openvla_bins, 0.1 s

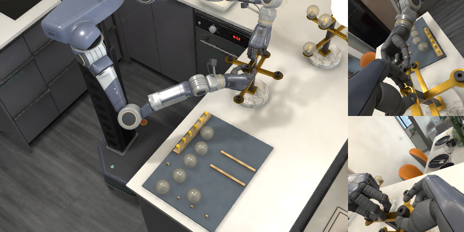R 306 -194 1807, 55 -53 65, 83 41 -38, 18, tips 15 23 125, 15 69 125, 6 44 75, -10 41 66, -22 40 59. L 335 -256 1841, 7 59 80, 45 -74 51, 14, tips 22 -34 123, 24 -62 125, 5 -64 124, -10 -43 56, -22 -42 51. Base. Camera 1614, -8 -59 -80

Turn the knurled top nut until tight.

128 128 128 128 128 128 4 128 128 128 128 128 128 128 128 128 128 128 128 128 128 128 128 128 127 126 124 121 38 128 129 128 128 127 128 128 127 127 128 128 128 128 128 128 128 128 128
